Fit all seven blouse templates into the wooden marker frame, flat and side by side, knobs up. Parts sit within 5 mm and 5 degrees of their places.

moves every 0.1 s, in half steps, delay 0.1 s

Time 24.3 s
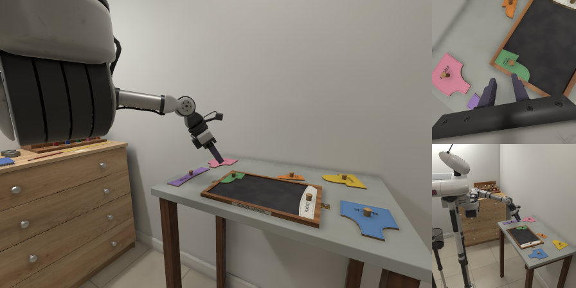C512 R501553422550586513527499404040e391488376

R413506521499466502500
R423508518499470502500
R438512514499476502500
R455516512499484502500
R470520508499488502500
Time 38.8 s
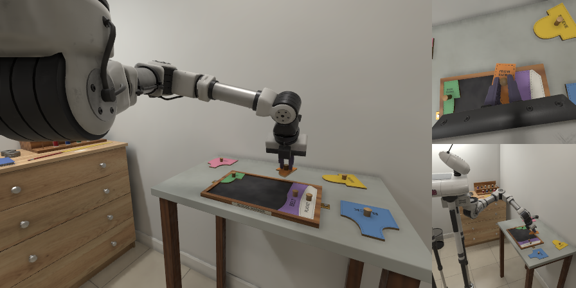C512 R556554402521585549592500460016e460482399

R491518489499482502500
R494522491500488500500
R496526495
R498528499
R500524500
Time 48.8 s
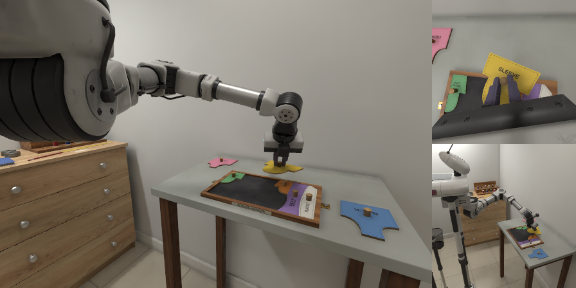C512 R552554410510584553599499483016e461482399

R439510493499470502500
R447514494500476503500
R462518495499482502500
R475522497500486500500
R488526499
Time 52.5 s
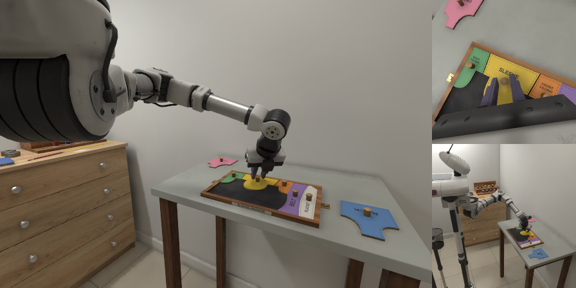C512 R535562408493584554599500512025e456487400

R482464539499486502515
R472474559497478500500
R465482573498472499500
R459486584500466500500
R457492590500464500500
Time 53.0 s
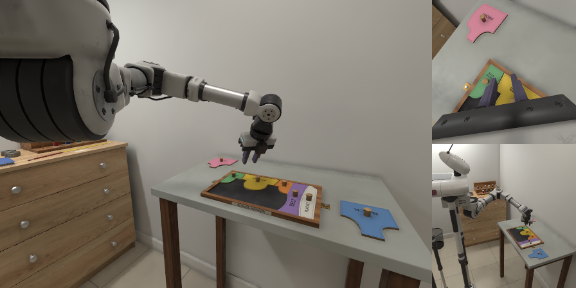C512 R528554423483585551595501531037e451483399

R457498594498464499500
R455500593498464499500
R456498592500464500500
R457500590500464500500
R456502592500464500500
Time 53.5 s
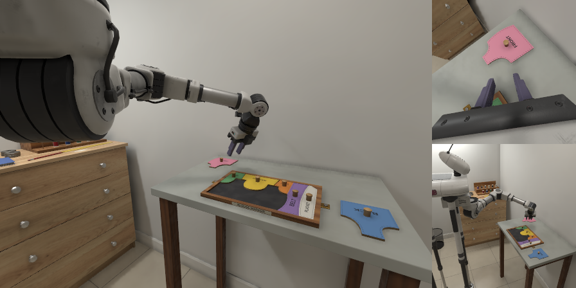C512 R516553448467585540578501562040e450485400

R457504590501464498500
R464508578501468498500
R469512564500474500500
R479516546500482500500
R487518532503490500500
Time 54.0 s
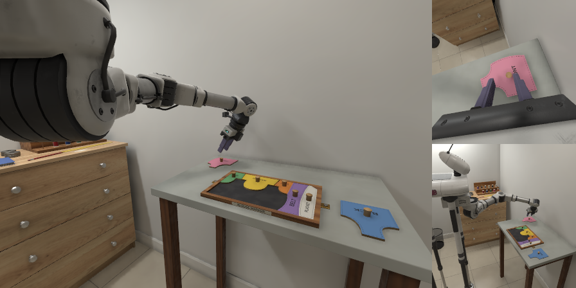C512 R506556469457586527556502583040e458491400

R494516515503496500500
R499512504
hold
hold
hold
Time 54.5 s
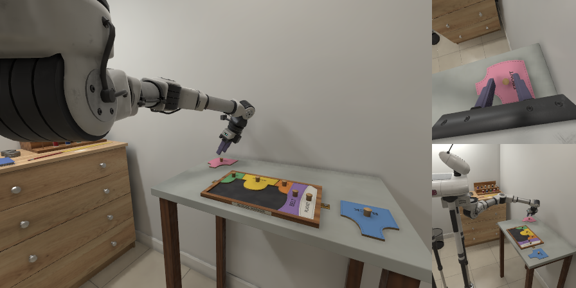C512 R505559472456586527554501584040e461494400

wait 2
R500514500
R500526500500498500500
R500534500
R500534500
R500526500
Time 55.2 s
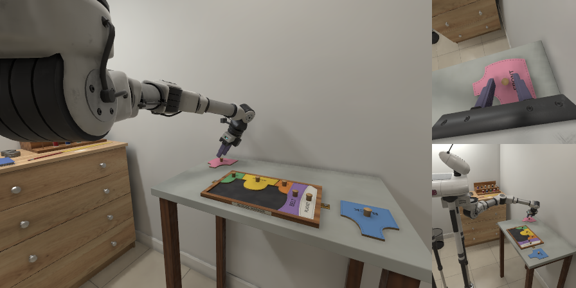C512 R505564472456586527553501585040e462496400

R500518500
hold
hold
R500500500500500500460
hold
hold
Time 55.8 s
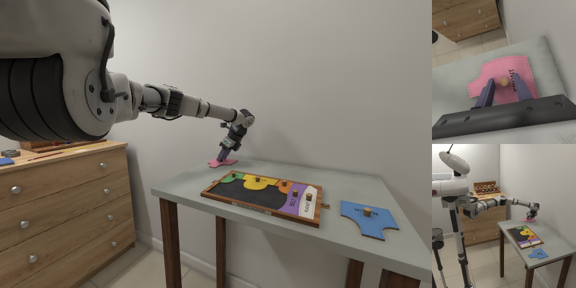C512 R505568472456586527553501585040e462498400

hold
hold
hold
hold
hold
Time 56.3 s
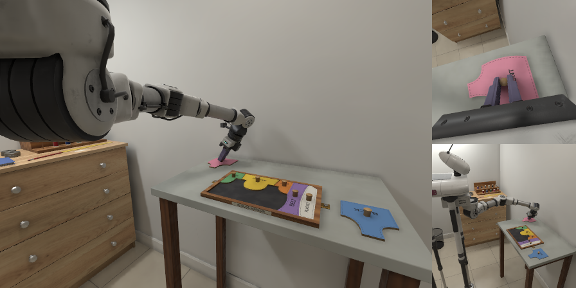C512 R505568472456586527553501585016e462498400

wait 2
R502474501
R501450498500502500500
R503446492500508500500
R505456486500514500500
R508468481500522500500
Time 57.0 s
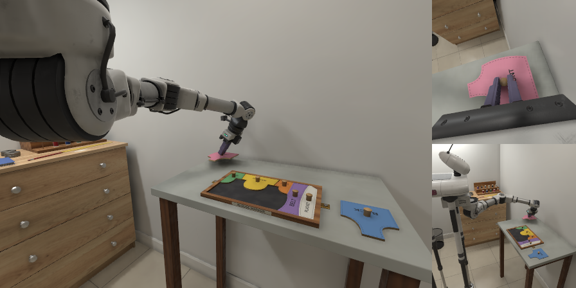C512 R505559471457586529557501582016e460494400

R510474475500530500500
R512482469499536502500
R515490466499538502500
R516496464500538500500
R515498466500538500500
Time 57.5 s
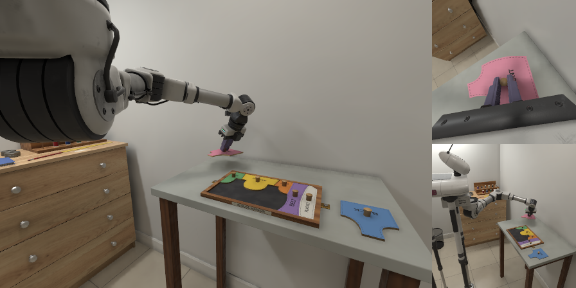C512 R509553463468585541579501561016e449487400

R515500466498538499500
R516500464498538499500
R516500464500538500500
R516500464500538500500
R516500464500538500500
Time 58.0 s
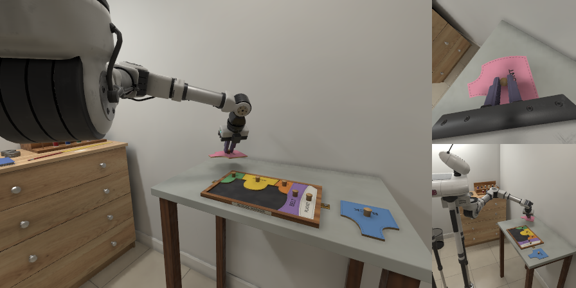C512 R513553453485586549596500528016e438483398

R517500463500538500500
R517500463500538500500
R515500462500538500500
R515500462500540500500
R515500462498540499500
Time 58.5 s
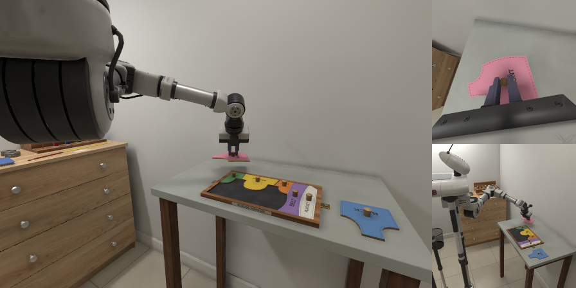C512 R517553443504586552600500492016e430481396

R515500462498538499500
R515502462500538500500
R515500462500538500500
R516500460500538500500
R516500460500538500500
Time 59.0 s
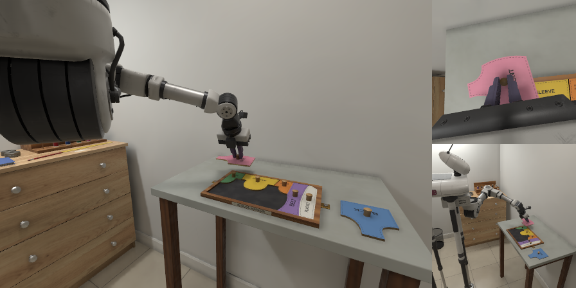C512 R521553432523586546590500456016e422481393

R515500459500538500500
R515500459498538499500
R515500459498538499500
R514500461500540500500
R514500461500540500500e486490492
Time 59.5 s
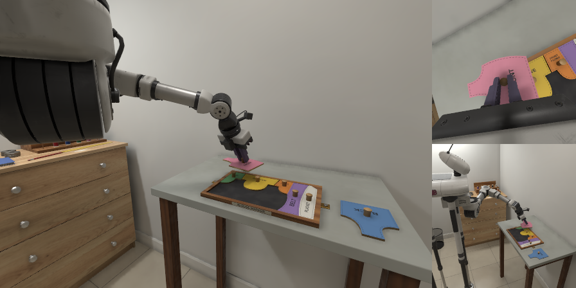C512 R526553421538586535568499427016e416481391

R513500458500538500500e492494494
R513500458500538500500
R513500458498538499500
R513500458500538500500
R512500457500538500500
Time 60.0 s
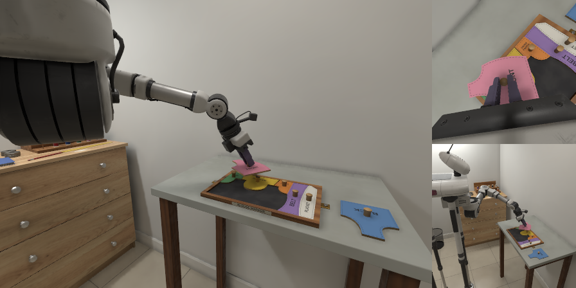C512 R529553409548586518537499407016e414481390

R512500457499538502500
R512500459499538502500
R512500459500538500500
R510500458500538500500
R510500455500540500500
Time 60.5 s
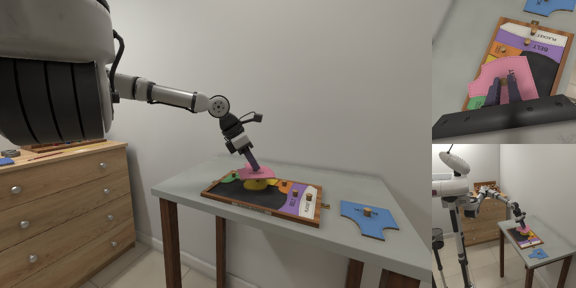C512 R532553398552586500501499400016e414484390

R512502457500540500500
R510502458498538499500
R508502459499538502500
R508504459499538502500
R510508463500532500500
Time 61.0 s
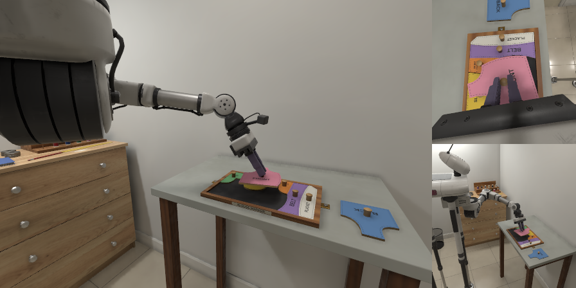C512 R535553386548586480465498407016e417490393

R508514469500526500500
R504518478500520500500
R501522486500514500500
R500526493
R501528498500502500500
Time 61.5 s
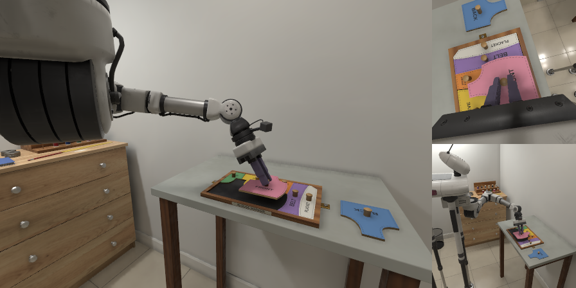C512 R536558379543585471446498416016e421495395

R500522500
R500514500
R500508500
hold
hold
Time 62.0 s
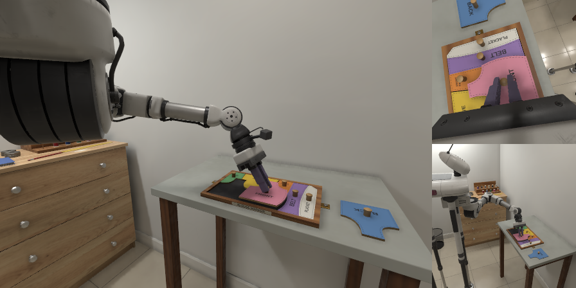C512 R536563379543585471446498416016e422498395

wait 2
R500502500
R500506500
R500508500
R500508500
R500508500
R500508500
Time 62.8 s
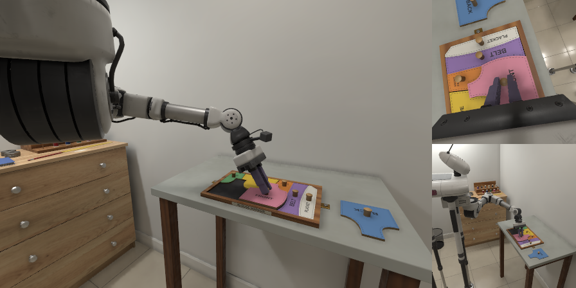C512 R536564379543585471446498416016e422499395

R500506500
hold
R500502500
hold
R500502500
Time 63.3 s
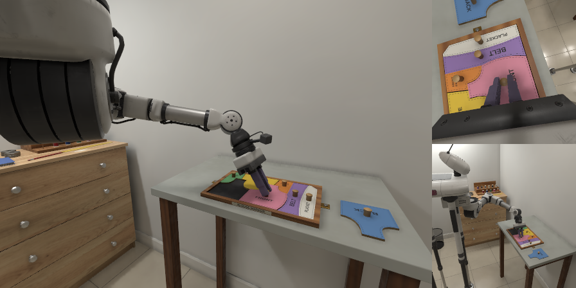C512 R536565379543585471446498416016e422499395

hold
hold
R498500499499500502510
R498500499499500502509
R500500500
hold
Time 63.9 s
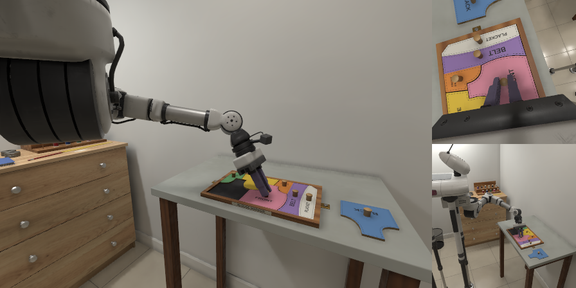C512 R536566379543586470446498416024e422499395

hold
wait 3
R500474500
R504448498
R519448491500502500500
R539464484500506500515
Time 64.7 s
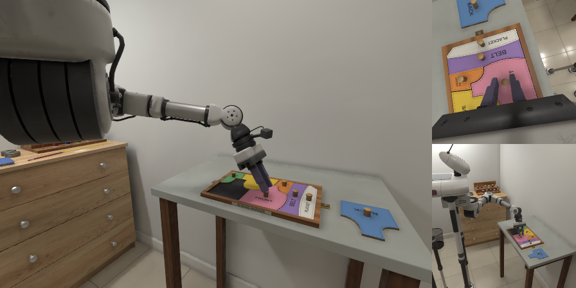C512 R536560379542586470446498416025e422496395

R562476476500510500500
R578480470502512501500
R588486463502514501500
R594492459500516500500
R595498460500516500500
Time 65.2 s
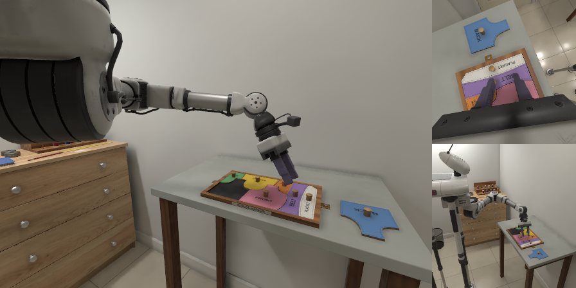C512 R554553372539586467438498421040e441493400

R597500461501514498500
R598502460503514500500
R594504462502514501500
R582508465500514500500
R567512472501512498500
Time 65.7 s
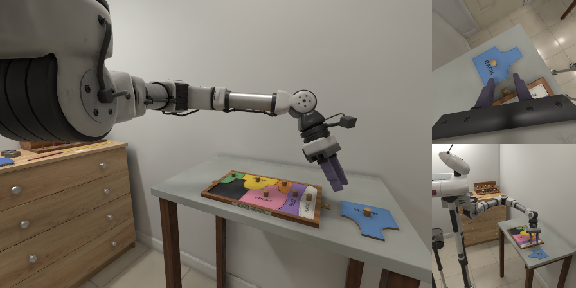C512 R580553361533587462427497431040e472495398

R548516481501508498500
R534520487
R517518493500502500500
R506512499
hold
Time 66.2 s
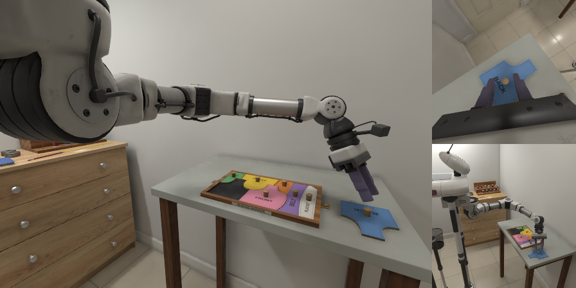C512 R592558356530587460423497437040e485499394

R500502500
hold
hold
hold
R499512502
R497526500503500500500
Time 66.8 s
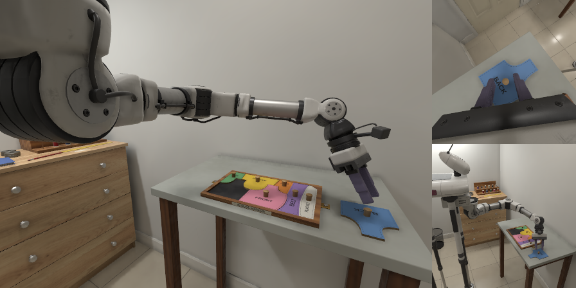C512 R592559356530587460423497437040e486500394

R498534499
R500534500
R502528501
R500518500
hold
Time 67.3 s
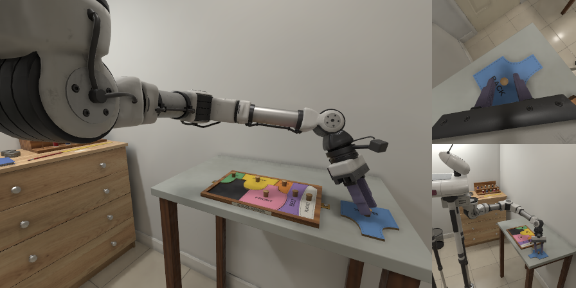C512 R592566356530587461423498437040e486503394

hold
R500500500500500500460
hold
hold
hold
hold
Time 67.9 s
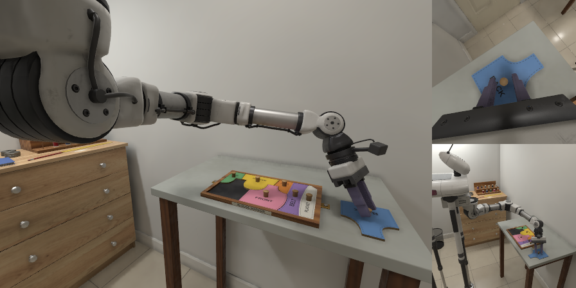C512 R592567356530587461423498437028e486504394

hold
hold
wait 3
R500474500
R499450502500498500500
R493448503500492500500
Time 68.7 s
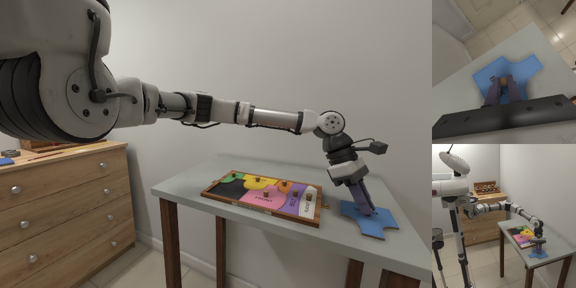C512 R592565356530587461423498437016e486503394

R489458505498486499500
R483468510498478499500
R478474514500472500500
R474482516500468500500
R473490517500464500500
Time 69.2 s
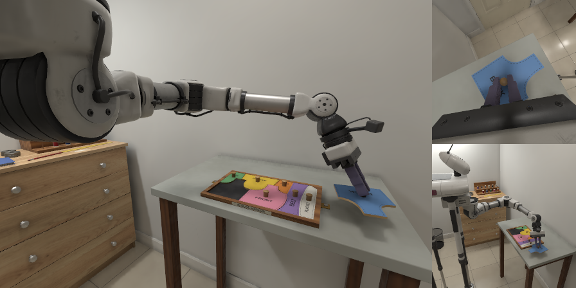C512 R588555358537587466434498425016e479494397

R472496519498464499500
R470498518498464499500
R470498518500464500500
R471498516500464500500
R470500518500464500500
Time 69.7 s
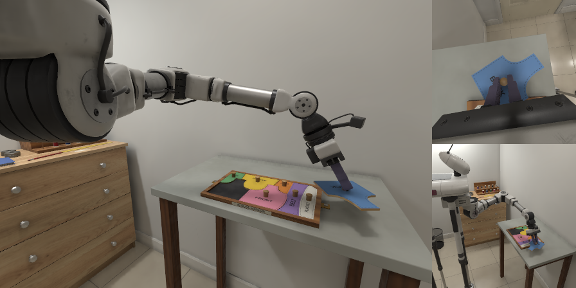C512 R580553363546587481464499407016e468485398

R469500519500464500500
R468500517500464500500
R468500517500462500500
R468500517500462500500
R469500519499464502500
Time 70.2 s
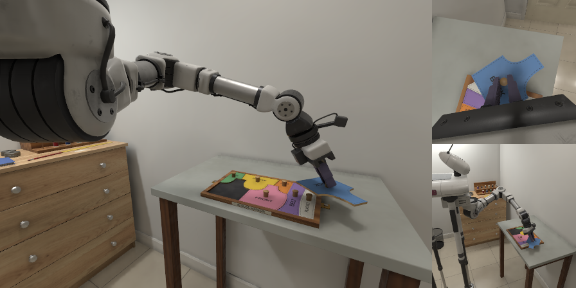C512 R572553368550587499498499400016e461476397

R470500518499464502500
R468500517500462500500
R466500517500462500500
R467500518500464500500
R467500518500464500500
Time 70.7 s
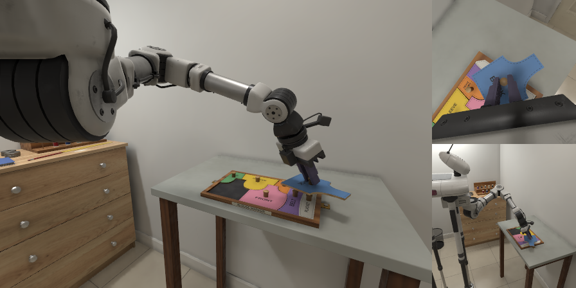C512 R563553373547587516533499406016e456473397

R467500518500462500500e494490498
R466500517500462500500e497488498
R466500517500464500500
R466500517500464500500
R466500517499462502500
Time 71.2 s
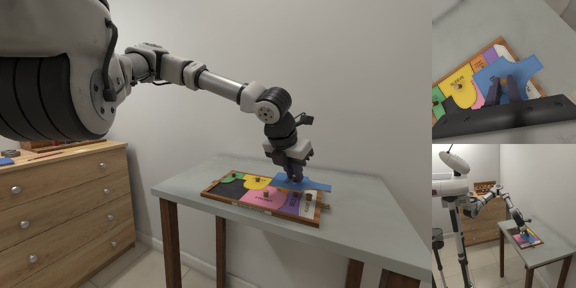C512 R554553378539587531564499423016e454472397

R464500516500462503500
R464500516502464501500
R464502516500464500500
R464502516500464500500
R464500516500464500500e504492495
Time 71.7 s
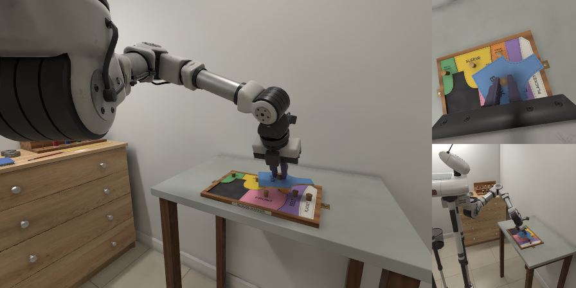C512 R544553383525587543587500450016e454471397

R464500516500462500500
R465500514499462502500
R465500514499464502500
R465500514500464500500
R462500515500462500500
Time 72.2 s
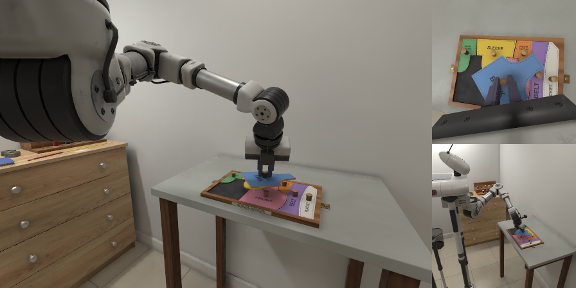C512 R534553387508587549598500483016e453470396

R462500515500462500500
R463500513502464501500
R463500513500464503500
R465500512499462502500
R465500512500462500500
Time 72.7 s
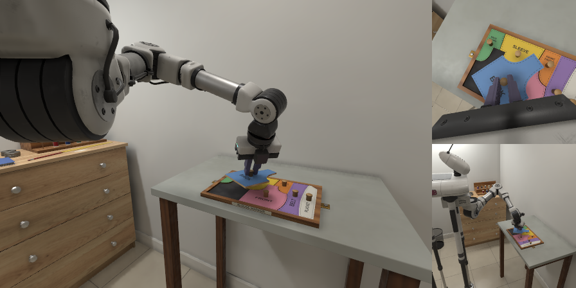C512 R524553390490587549598501518016e452471396

R463500513500464500500
R463502513500464500500
R465504512500464500500
R469508509500468500500
R475514507499474502500
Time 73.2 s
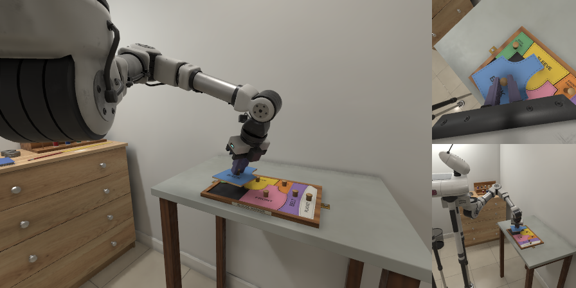C512 R514554394474587543586500551016e449472397

R481518506499480502500
R488522503500486500500
R493526503
R497528500
R500522500
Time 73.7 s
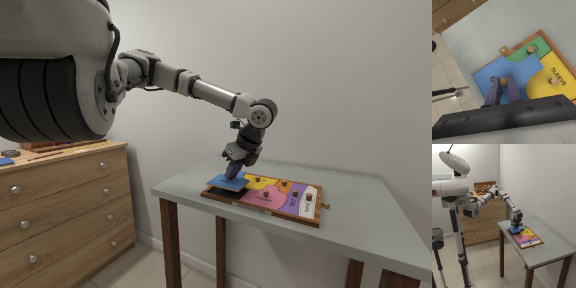C512 R509559395467587538577501564016e448476398

R500514500
hold
R501502498
hold
hold
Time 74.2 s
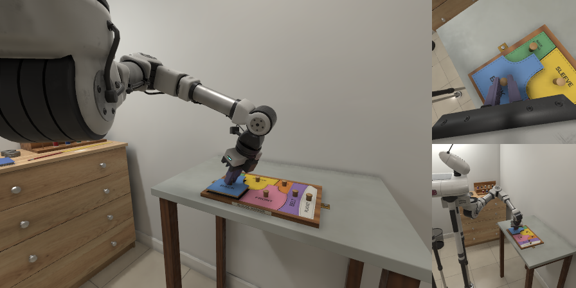C512 R509562395467587538577501564016e449478398

hold
R502502501
R502506501
R500508500
R500510500
R500510500
